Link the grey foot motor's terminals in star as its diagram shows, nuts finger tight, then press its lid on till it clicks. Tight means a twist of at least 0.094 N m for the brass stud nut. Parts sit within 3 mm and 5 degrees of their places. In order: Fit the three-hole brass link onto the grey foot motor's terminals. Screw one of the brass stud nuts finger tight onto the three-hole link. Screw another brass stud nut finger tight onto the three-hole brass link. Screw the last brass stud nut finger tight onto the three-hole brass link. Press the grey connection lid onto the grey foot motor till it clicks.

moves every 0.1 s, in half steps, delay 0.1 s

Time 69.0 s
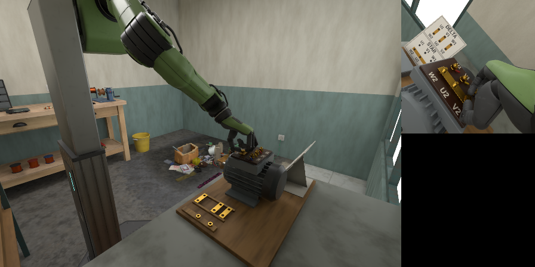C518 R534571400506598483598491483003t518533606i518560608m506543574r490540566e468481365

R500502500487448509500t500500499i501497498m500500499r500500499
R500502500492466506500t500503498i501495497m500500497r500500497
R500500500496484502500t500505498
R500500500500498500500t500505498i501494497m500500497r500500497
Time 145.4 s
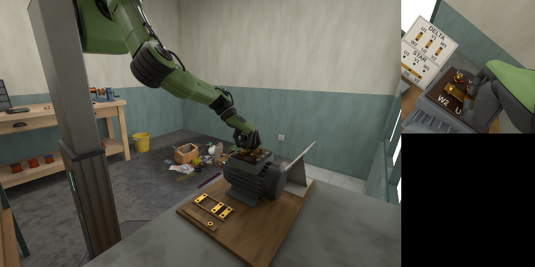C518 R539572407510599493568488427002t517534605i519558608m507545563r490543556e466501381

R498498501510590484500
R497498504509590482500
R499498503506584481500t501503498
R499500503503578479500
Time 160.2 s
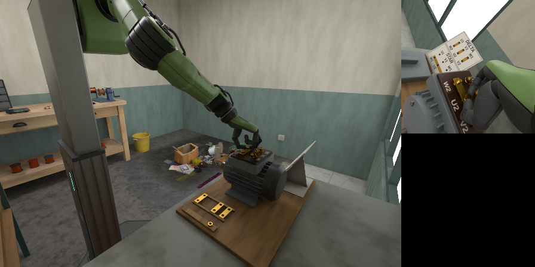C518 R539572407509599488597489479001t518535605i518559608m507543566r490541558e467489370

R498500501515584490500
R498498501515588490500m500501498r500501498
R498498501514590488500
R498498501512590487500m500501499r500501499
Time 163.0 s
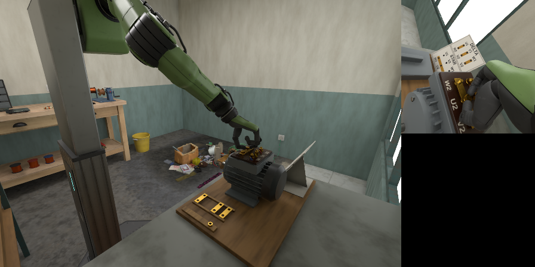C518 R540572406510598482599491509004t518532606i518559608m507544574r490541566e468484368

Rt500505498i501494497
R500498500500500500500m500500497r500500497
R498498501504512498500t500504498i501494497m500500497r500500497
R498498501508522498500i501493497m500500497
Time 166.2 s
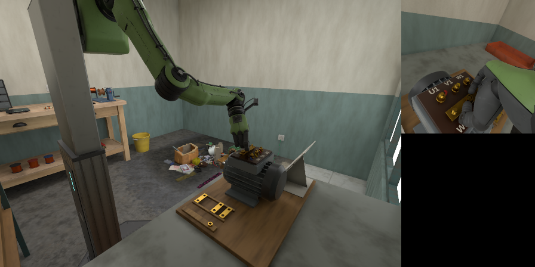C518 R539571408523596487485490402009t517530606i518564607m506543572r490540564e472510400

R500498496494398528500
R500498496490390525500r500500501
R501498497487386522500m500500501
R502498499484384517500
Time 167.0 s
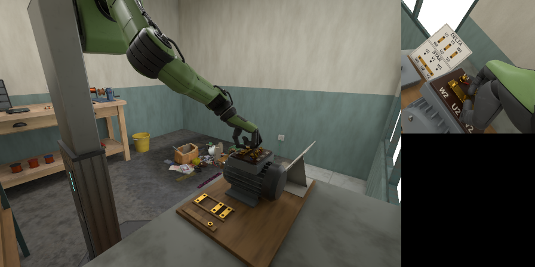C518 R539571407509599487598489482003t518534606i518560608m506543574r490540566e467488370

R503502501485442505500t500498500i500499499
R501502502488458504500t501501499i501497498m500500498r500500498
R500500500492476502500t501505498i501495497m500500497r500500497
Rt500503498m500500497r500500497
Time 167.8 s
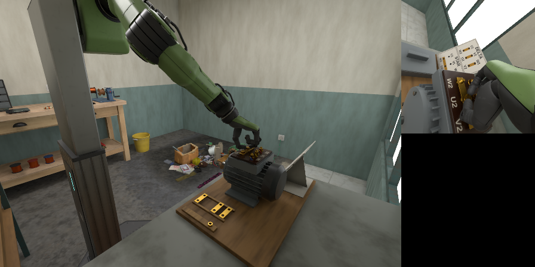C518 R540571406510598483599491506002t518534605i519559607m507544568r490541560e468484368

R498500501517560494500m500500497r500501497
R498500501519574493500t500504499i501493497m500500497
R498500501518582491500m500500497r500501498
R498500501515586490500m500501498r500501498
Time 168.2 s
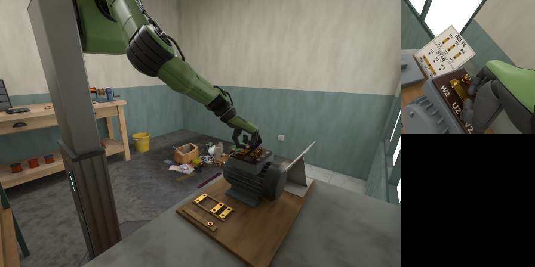C518 R539572407509599491590488458002t518534605i518559607m507544564r490542557e466494373

R498500501512586489500
R499500503512588489500m500501499r500501499
R497498504511588486500
R497498504510588484500
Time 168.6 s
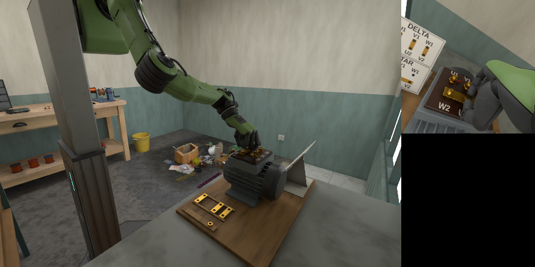C518 R539572407512599494549489413002t517534606i518559607m507545563r490543555e467504386

R499498503508586480500
R499498503505582479500
R500498504503574479500
R500498504502562481500
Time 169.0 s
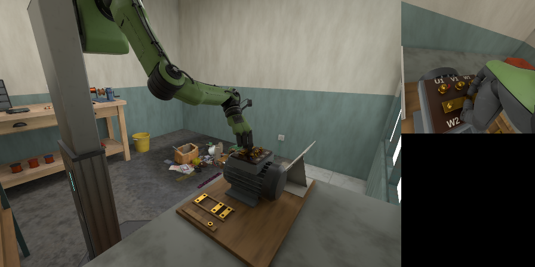C518 R539572407521597489493490401003t517534606i518559607m507545563r490543555e471510398

R502498504499546485500
R501498502499532489500
R501498502500520491500t501502499i501497499
R501498502499512494500t500500499i500499500
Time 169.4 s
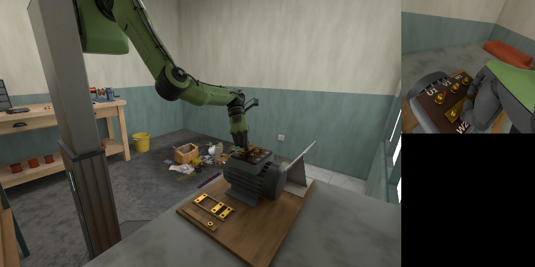C518 R539572407526595482468491406003t517534606i519559607m507545563r490543555e474511404

R501498502500496500500t500499500i500502500
R500498500501474511500t500497501i499503500
R501498497501446520500t500496500i499503499
R500498496497418526500
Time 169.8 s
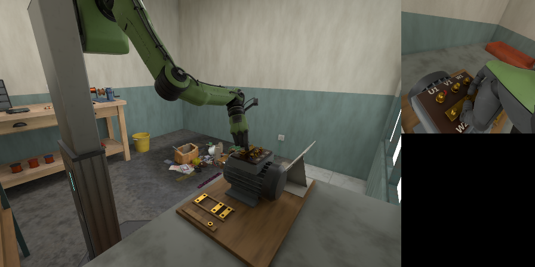C518 R539571408524596485478491403006t517532606i518561608m507545563r490543555e473510403

R500498496494400528500i500502500m500499502r500499502
R500498496490390525500m500499506r500499505
R501498497487386522500r500499506
R502498499484384517500m500500506r500499506
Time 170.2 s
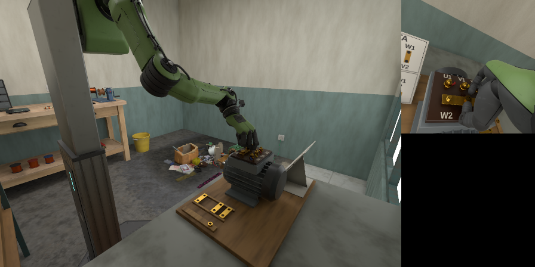C518 R539571407513599493549488414009t517530606i518564607m507544567r490542559e468505388

R501500502483388515500t500504501i500496501m500500506r500499506
R501502502480394514500r500499504
R501502502481406512500t500504500i500495500
R503502501482422509500t500503500i501494500
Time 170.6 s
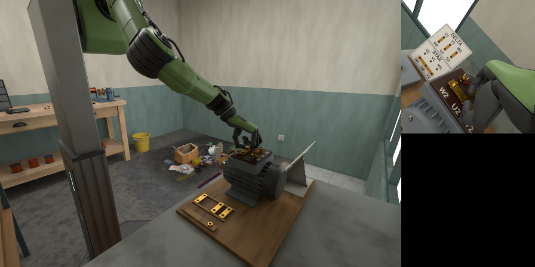C518 R539571406508599488596489475004t517533607i518560608m507544573r490540566e466492372

R501502502485440505500t500499500i500499499
R501502502488458504500t501500499i501497498
R501502502492476502500t501503497i501495496m500500497r500500497
R500502500498492501500t500504497i501493496
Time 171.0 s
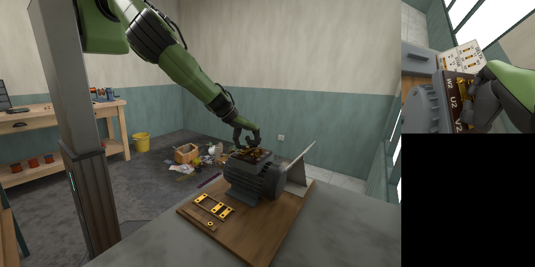C518 R540571406511598481598492516003t518533606i518559608m507544573r490540565e469483367

R498500501502506499500t500504498i501494497m500500497r500500497
R498500501506516499500t500504499i501493498m500500497r500500497
R498500501510530497500m500500497
R498500501513546495500m500500497r500500497
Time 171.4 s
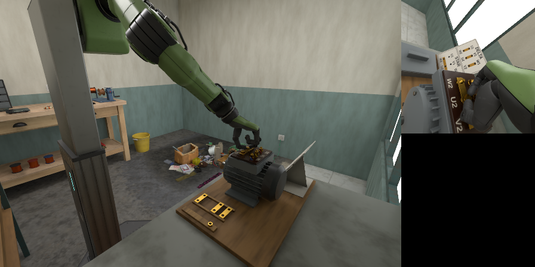C518 R540571407510598483599491510002t517534606i518559608m507544569r490540561e469483367

R497502499515560495500i501493497m500500497r500501497
R498502501517574494500
R498502501518582491500m500500497r500501498
R498500501517586489500
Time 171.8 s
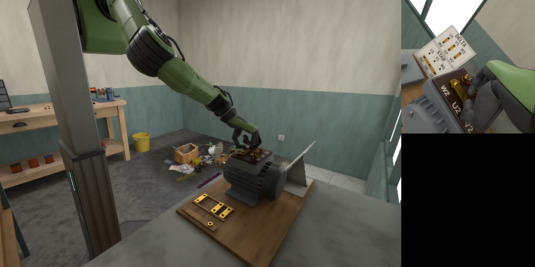C518 R539572407508599491590488459001t517534605i518558608m507544565r490541558e466494374

R496498502514588488500m500501498r500501498
R496498502512590489500
R496498502511590486500m500501499r500501499
R496498502510590484500t502504498
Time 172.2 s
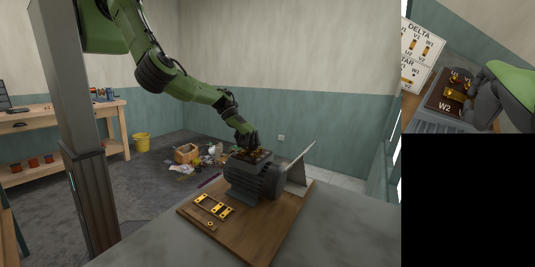C518 R539572407511599494556489418002t517534605i518558608m507545563r490542556e466502382

R497498504506586481500
R497496504505582479500
R499496503503574479500
R499496503501562479500
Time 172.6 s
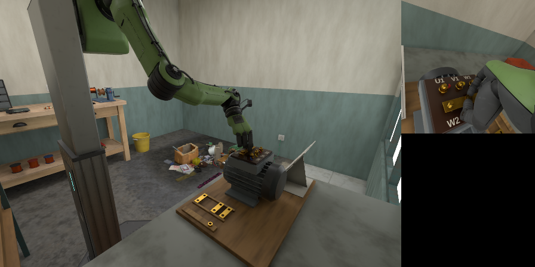C518 R539572407521597489494490401002t518534606i518558608m507545563r490543556e471510398

R499496503499548485500
R499498503499532489500
R501498502498520492500t500502499i500497498
R501498502500512496500t499500500i500499500
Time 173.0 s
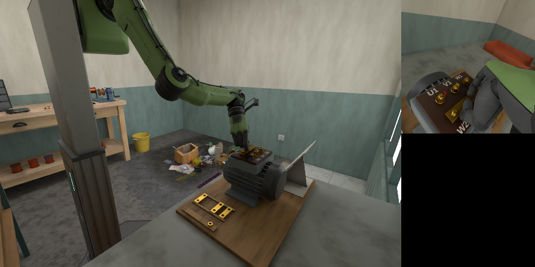C518 R539572407526595483468491406002t518534606i518558608m507545563r490543556e474511404

Rt500498500i500501500
Rt501497501i500503500
R498500501500500500500t501496500i500504499
hold
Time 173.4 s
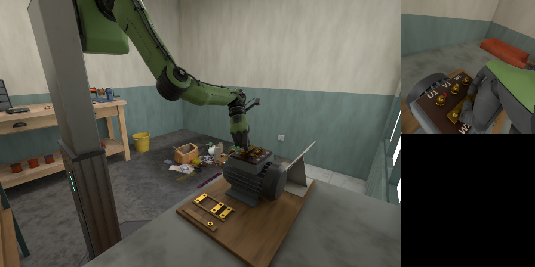C518 R540571407526595482466492406007t518531607i518561608m507545563r490543556e474511404

Ri500503500m500499502r500499502
Rm500499506r500499505
R500500500500498500500r500497506
R500500500501482506500i499500500m500500506r500498506
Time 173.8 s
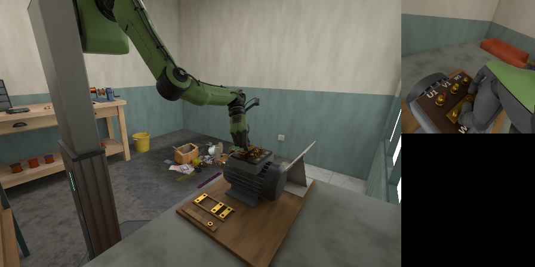C518 R539571407526595482466492406009t518530606i518564608m507544567r490542559e474511404

R499498498501460515500m500500506r500499505
R500496496500432522500
R500496496496408527500
R500498496492394529500r500500501
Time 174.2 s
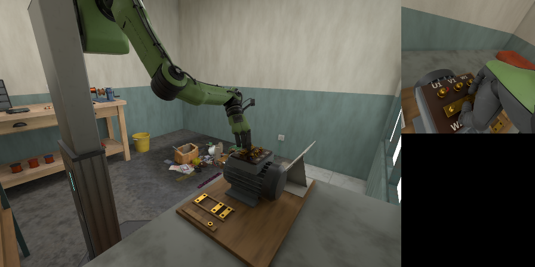C518 R539571407520597490501489401009t518530606i518564608m507544573r490540565e472509398

R501498497488388524500
R502498499485386519500
R501500502484384517500t500504501i501495500
R501502502482390514500t500505501
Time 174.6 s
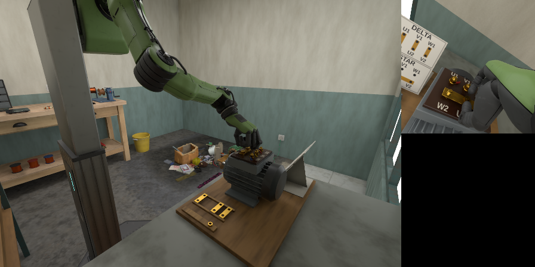C518 R539571407509599492580488441008t518530606i518563608m507544574r490540566e466497377

R503502501481398512500i501495500
R503502501480414510500t499502500i500495500
R501504502483432506500t499499499i500498499
R501504502487450505500t500501497i501497497m500500499r500501498
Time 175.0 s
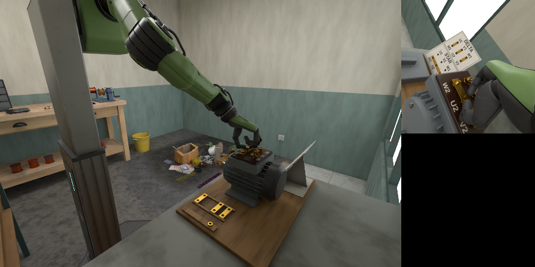C518 R540571407510598484600490500003t517533607i518559609m507544574r490540566e468485368

R500502500490466503500t501504497i501495496m500500497r500500497
Rr500500497
R498498501500498500500t500503499i501495498m500500497r500500497
R498498501504512498500t500503499i501494498m500500497r500500497
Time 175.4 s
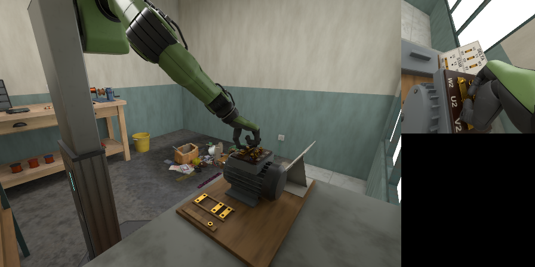C518 R540571406511598481598492516002t518534605i518559607m507544571r490540563e469483367

R498500501508522498500t500504499m500500497r500500497
R498500501512538496500i501493497m500500497r500500497
R497500499515552495500t500504498m500500497r500501497
R497500499517568494500m500500497
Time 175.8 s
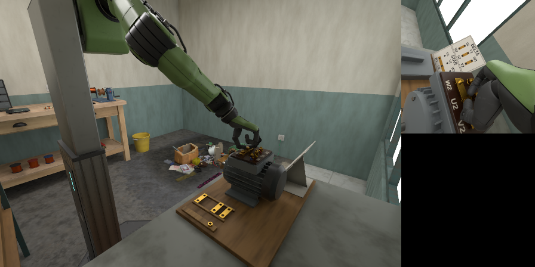C518 R540571407509599486599490492002t517535606i518558608m507544566r490541558e467487369

R497500499516578492500m500500497r500501498
R496500502516586492500r500501499
R496500502515588490500m500501498
R498500501514588488500r500501499
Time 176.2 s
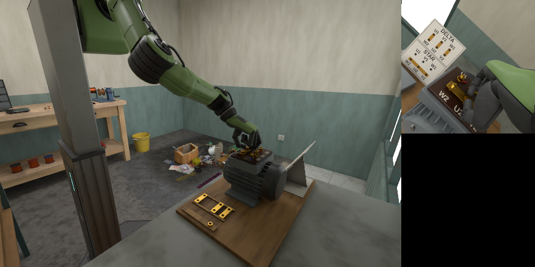C518 R539572407509599492578488439002t517535605i518558608m507544563r490542556e466498378

R498500501513590486500
R499500503512590483500
R499500503509588482500
R499498503506584481500
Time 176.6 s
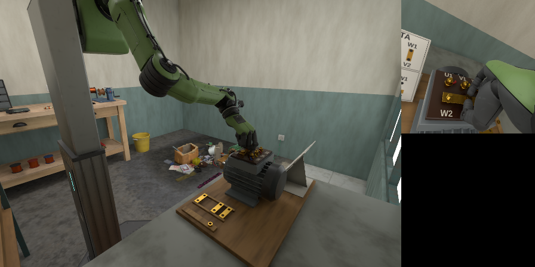C518 R539572407516599493528489405002t517534606i518558608m507545563r490543556e468507390

R500498504503580480500
R500498504501570479500
R500498504500556482500
R501498502499540485500
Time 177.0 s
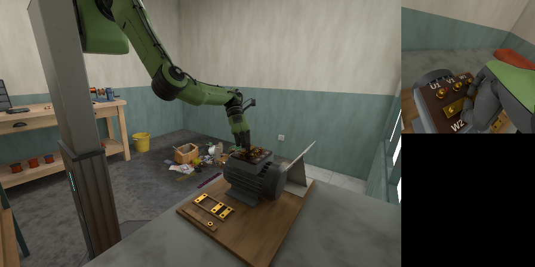C518 R539572407523596486479490403002t517534606i518558608m507545563r490543556e473510401

R501498502499526489500t501503499i501495498
R501498502499516494500t500501499i500498499
Rt500499500i500501500
R501500502500486504500t500497501i500502500
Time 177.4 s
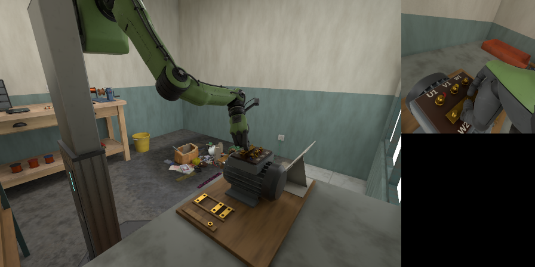C518 R539571407526595482467491406003t517534606i518559608m507545563r490543556e474511404

R500500500500462513500t500496500i500504500
R498498496500432522500
R500498496497408529500i499503500
R500498496492392529500m500499505r500498504
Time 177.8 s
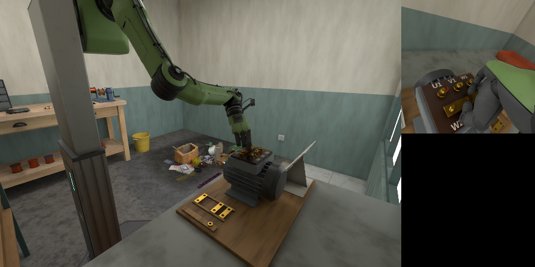C518 R539571407518598491510489401009t517530606i518563608m507545563r490543556e470508394

R501496497488386524500m500498507r500497506
R502498499485386519500t500500501m500498508r500498508
R503500501483386515500t501504501i501495500m499500507r500500507
R501502502482390514500
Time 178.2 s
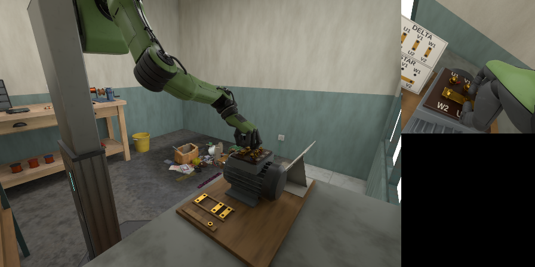C518 R539571407510599492573488433008t517530606i518564608m507543571r490540563e466501381

R501502502481398512500t500504500i501494500r500500502
R501502502480414510500t499500500i501494500
R501504502483432506500t500499499i500498498
R500504500487450505500t500501498i500496497m500500499r500500498
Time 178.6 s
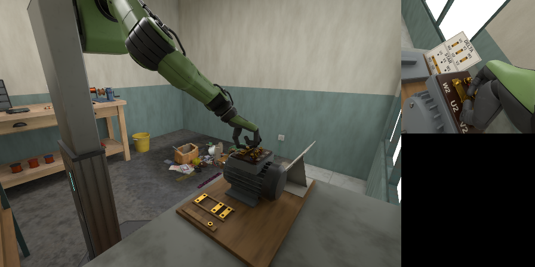C518 R540571407510598484600490501003t517533606i519559609m506544574r490540566e468485368

R499502498490466503500t501502498m500500497r500500497
Rt500504499i501494498r500500497
R500500500500500500500t500504499i501493497m500500497r500500497
R500500500504514498500m500500497r500500497
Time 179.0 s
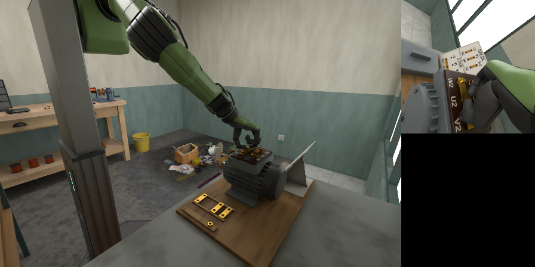C518 R540571407511598481598492517002t518534605i518559608m506544571r490540563e469482367

R499500498508524498500t500504498m500500497r500500497
R499502498512538496500m500500497r500500497
R497502499515554495500i502492496m500500497r500501497
R497502499517570494500m500500497
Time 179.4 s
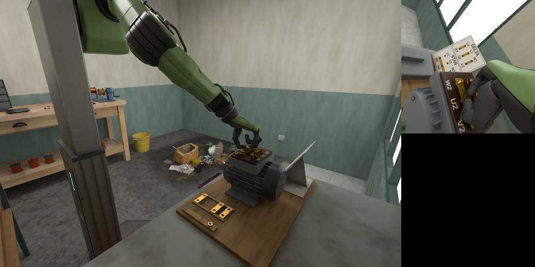C518 R540571407509598485600490498002t517534605i518559608m506544567r490540559e468485368

R498502501518580491500
R498502501518586491500m500501498r500501498
R498502501515588490500
R498500501514590488500
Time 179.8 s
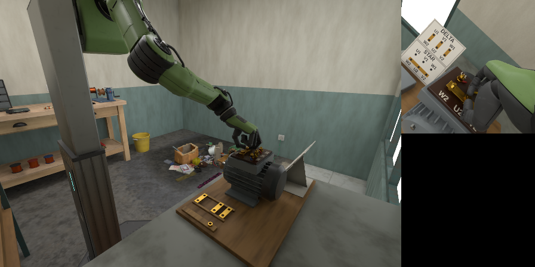C518 R539572407509599492579488439002t517534605i519559608m506545564r490542556e466498377

R499500503513590486500t501504499m500501499r500501499
R499500503511590486500
R499500503509590482500
R500500504506586481500
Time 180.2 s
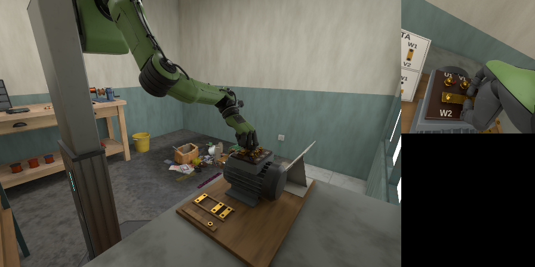C518 R539572407514599494535489407003t518534606i519558608m506546563r490543555e467505387

R500500504504580478500
R502500504503568479500
R502498504500556482500
R502498504500540487500
